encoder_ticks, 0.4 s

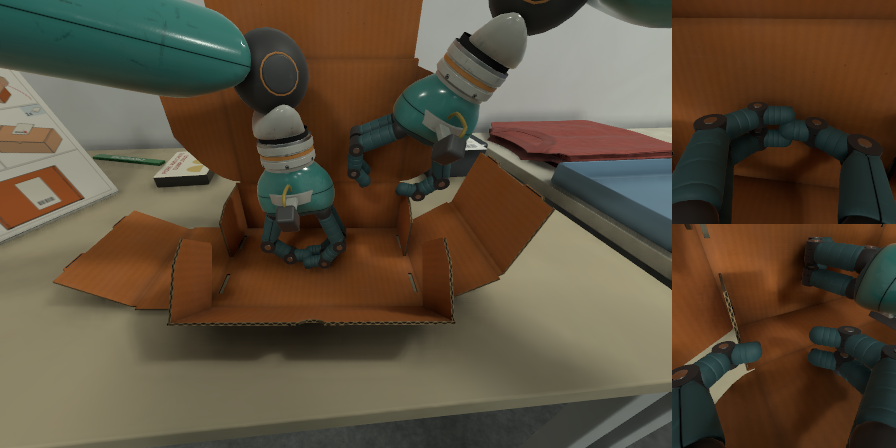R joints 72 49 -64 98 73 -59 -26, 525 -61 90, 25 41 -88, -3 91 41, 40, tips 0 -28 128, 12 30 131, -12 29 131. L joints 81 33 -80 81 83 -70 -27, 473 35 -2, -5 -12 -99, 1 99 -12, 0, tips 0 5 124, 12 1 127, -12 0 126. Torso joints 471. Base. Head 0 35. Camera 193 0 260, 82 0 -57, 0 -100 0
2868,2611,1324,3167,2883,1373,1747,40,0,-28,128,12,30,131,-12,29,131,2965,2428,1134,2972,2990,1249,1743,0,0,5,124,12,1,127,-12,0,126,471,0,0,2048,2049,2445

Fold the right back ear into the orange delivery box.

2857,2612,1325,3167,2885,1385,1747,50,0,-38,133,12,30,131,-12,30,131,2974,2450,1146,3014,3000,1235,1761,0,0,-4,120,12,7,124,-12,7,124,469,0,0,2048,2049,2445
